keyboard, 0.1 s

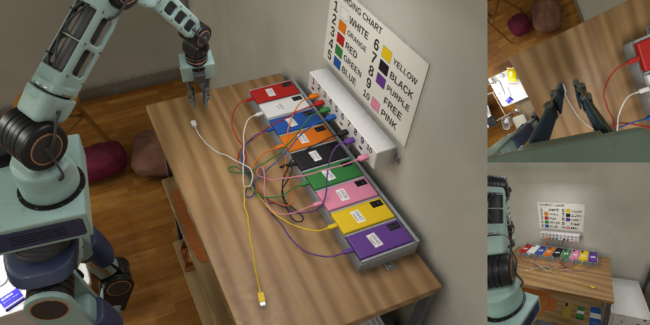R -146 1000 1262, -4 98 20, 97 -1 23, 24. Base. Camera 1087, -1 71 70, 100 1 0

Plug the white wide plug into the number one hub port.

> a6 f5 w1 q1
